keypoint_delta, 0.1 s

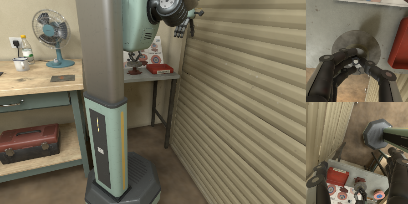R 203 110 1103, -1 100 -1, -69 -1 -73, 126, tips 0 -75 145, 23 74 147, 0 74 147, -23 74 147. L -129 356 1422, -1 100 1, 93 1 35, 14, tips 0 14 144, 23 -8 144, 0 -18 146, -23 -7 144. Base. Camera 1326, 3 46 89, 100 -6 0

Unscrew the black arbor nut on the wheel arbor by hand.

R500500500500500500500500500r500500500 L498501499481500505519500498t500492497i500500500m500511496r500500500 B500500500
